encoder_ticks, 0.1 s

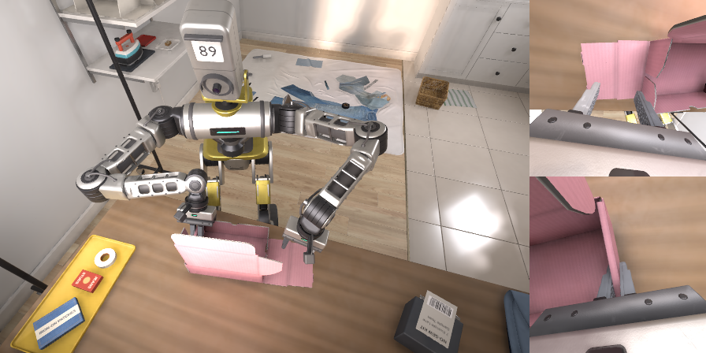R joints 85 35 -90 128 -122 98 102, 402 -108 37, 46 -10 -88, -18 -98 2, 9. L joints 113 45 -112 92 -65 79 19, 473 199 92, -3 -18 -98, -39 -91 17, 61. Torso joints 246. Base. Camera 834 91 850, -65 3 -76, 5 100 0
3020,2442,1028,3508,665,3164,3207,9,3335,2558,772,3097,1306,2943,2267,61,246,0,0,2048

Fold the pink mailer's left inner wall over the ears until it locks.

3015,2431,1014,3498,659,3172,3211,0,3320,2548,726,3073,1259,2926,2331,64,245,0,0,2048
